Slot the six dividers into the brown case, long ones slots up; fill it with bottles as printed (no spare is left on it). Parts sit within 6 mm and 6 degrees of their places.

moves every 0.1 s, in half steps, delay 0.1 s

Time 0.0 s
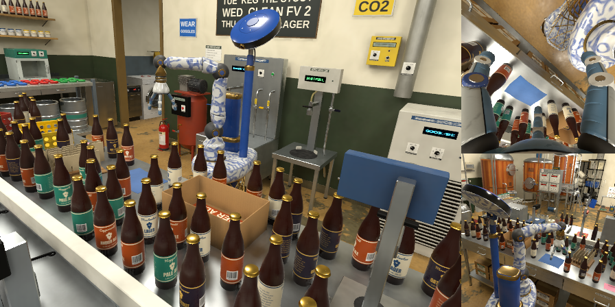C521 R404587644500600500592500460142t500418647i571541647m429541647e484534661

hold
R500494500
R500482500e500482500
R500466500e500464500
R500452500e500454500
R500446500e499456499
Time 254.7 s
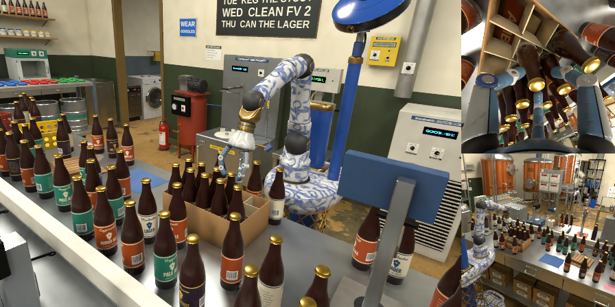C521 R506600470480595477446470421051t500466647i529517646m471517646e568514544

R555434527496500501500
R577460539494500503500
R589484546492502503500
R592500549493502501500
R594510550493500501500
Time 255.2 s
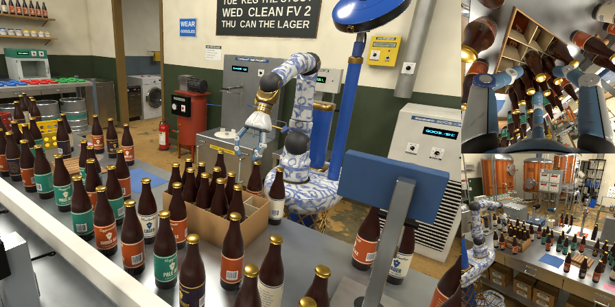C521 R521586477478594473446465423056t500464647i531518646m469518646e580513561

R594514550494500503500
R588518548496500501500
R582520542496500501500
R567518532497500500500
R548514522499500499500
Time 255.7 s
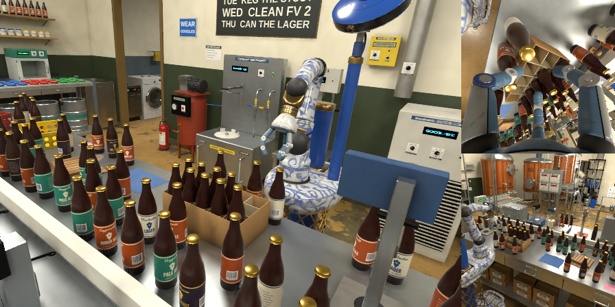C521 R546590490475591467447458426056t500464647i531518646m469518646e595520586

R524508510
R508504503
R501500499
hold
hold
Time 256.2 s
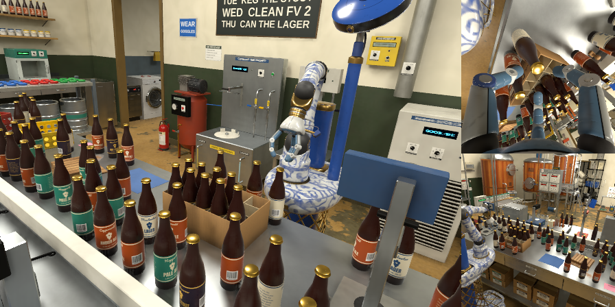C521 R551591492475591467447458426056t500464647i531518646m469518646e596521588

hold
R497518492t500505500i496498500m504498500
R494536483497500500500
R493548482t500505500i496498500m504498500
R496550490t500505500i496498500m504498500
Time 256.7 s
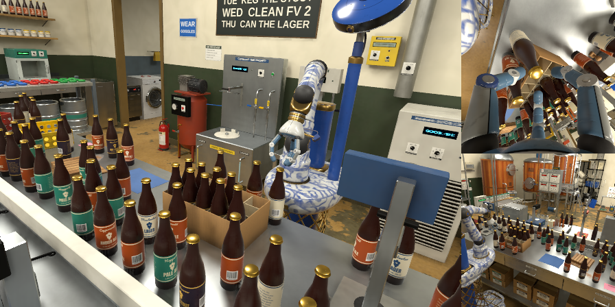C521 R550598489476591466447458426047t500469647i527516646m473516646e594519584

R497546497t500505500i496498500m504497500
R500538500t500505500i496497500m504497500
R500522500t500505500i496497500m504498500
R500508500t500505500i496497500m504498500
Rt500505500i496498500m504498500
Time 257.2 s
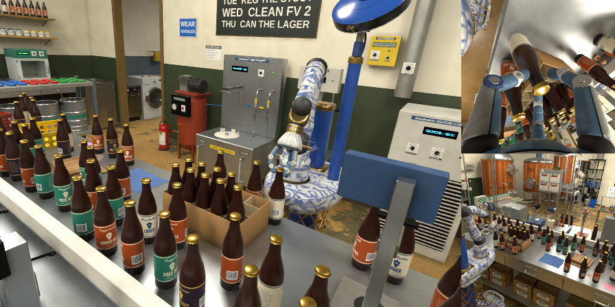C521 R550605489475591466447458426034t500476647i522513647m478513646e593518581

Rt500503500i496498500m499500500
Rt500500499i496498500m499500500
R500500500i496498500
Ri496498500
Ri496498500
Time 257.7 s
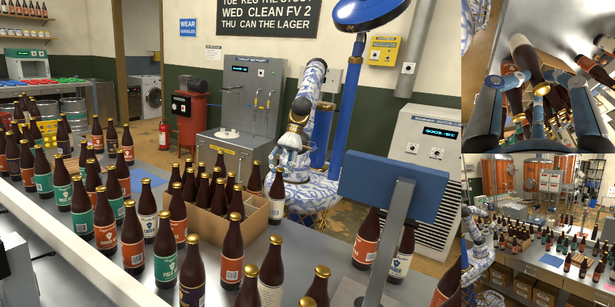C521 R550606489475591466447458426029t500478646i516510647m477513647e593518581

Rt500499501i496497500
Rt500508497i490494494m511493495
Rt500514494i483490489m519489491
Rt500515493i482490488m520489490
R499498501t500518491i477488484m525487486
R500494500506500497500t500519491i475487483m526486485
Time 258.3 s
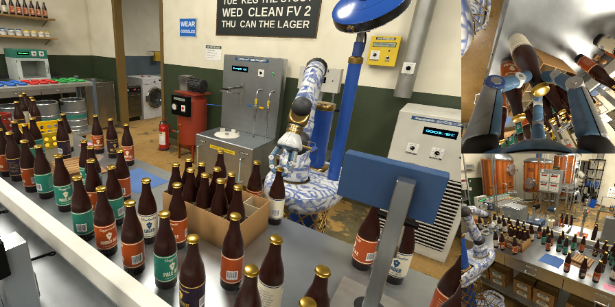C521 R550606489476591466447458426023t500480645i513507646m479512646e593518581

R499486499508500494500
R497480497510500493500t500519490i474489482m527484483
R500472500508500494500t500521488i471488478m530482479
R500448503t500523486i468487475m533481476
R499420504t500524486i467487474m535480474
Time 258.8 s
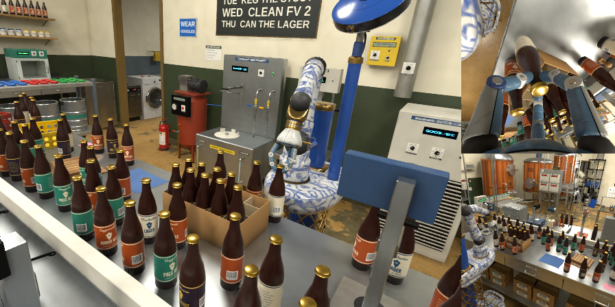C521 R550601489480594472445466424020t500482645i513504645m480512646e591517579

R497398506
R493390501m534479474
R483388492499502504500
R470396479497500508500i466488473
R455410461496500510500
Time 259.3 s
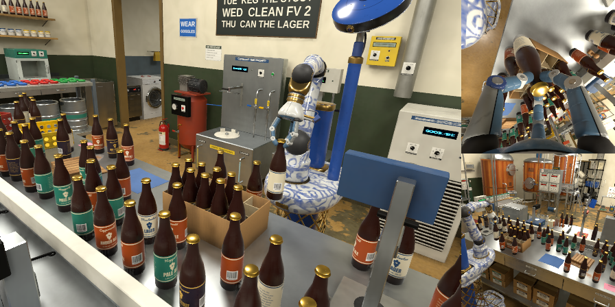C521 R546573488478593471446464424020t500483644i513504645m480512646e592518581

R443430444494500509500
R433452428493500510500
R430476425494500511500i466489474m535479473
R436508431494500511500
R449534444494498509500
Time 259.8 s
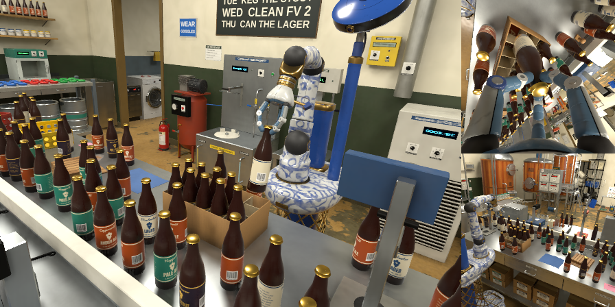C521 R531563472472591469449458425020t500483644i512505645m480512646e585514568

R467542465
R486536483
R497520497t500522487i465490474m535478473
R501506501
hold
